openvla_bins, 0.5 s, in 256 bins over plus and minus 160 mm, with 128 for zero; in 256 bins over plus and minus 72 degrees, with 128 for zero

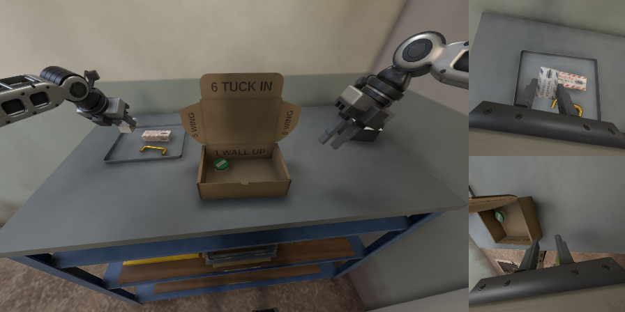R 242 -37 429, -42 68 59, 90 29 31, 32. L -370 -113 577, 0 21 98, 100 1 0, 38. Base. Camera 406, 0 -74 -67

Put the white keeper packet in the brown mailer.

128 128 128 128 128 128 74 196 175 61 129 127 127 82 128 128 128
